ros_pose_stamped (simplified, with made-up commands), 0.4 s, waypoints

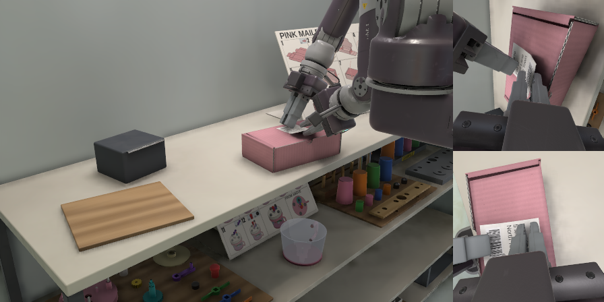R 457 -9 79, 10 52 -85, 99 -17 1, 7. L 386 0 81, 79 -16 -59, -58 11 -81, 10. Base. Camera -221 797 404, 70 -62 -36, -67 -74 -3
right_pose: {position: {x: 0.4566, y: -0.0093, z: 0.0786}, orientation: {x: -0.735, y: -0.619, z: -0.213, w: 0.176}}
right_gripper: {position: 0.0071}
left_pose: {position: {x: 0.3861, y: -0.0001, z: 0.0812}, orientation: {x: -0.567, y: 0.687, z: -0.353, w: 0.287}}
left_gripper: {position: 0.0102}
base: {forward: 0.0000, left: 0.0000, turn_left: 0.000}

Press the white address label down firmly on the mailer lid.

right_pose: {position: {x: 0.4557, y: -0.0101, z: 0.0705}, orientation: {x: -0.735, y: -0.619, z: -0.215, w: 0.176}}
right_gripper: {position: 0.0085}
left_pose: {position: {x: 0.3774, y: 0.0005, z: 0.0886}, orientation: {x: -0.572, y: 0.694, z: -0.339, w: 0.276}}
base: {forward: -0.0001, left: -0.0001, turn_left: 0.000}
